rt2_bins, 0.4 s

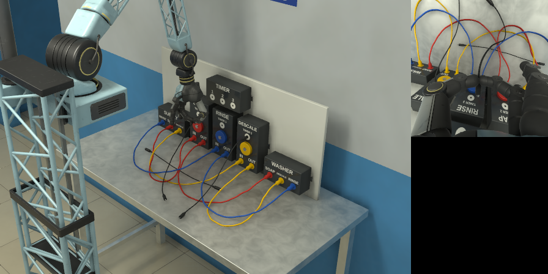R 584 -3 270, 8 -11 -99, -15 98 -12, 0, tips 0 -13 158, 30 95 176, 0 8 161, -30 94 176. Camera -898 -1564 1382, 62 62 -48, 71 -71 0

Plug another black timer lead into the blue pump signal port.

0 180 116 84 126 119 114 254 128 128 128 128 128 128 128 128 128 128 128 128
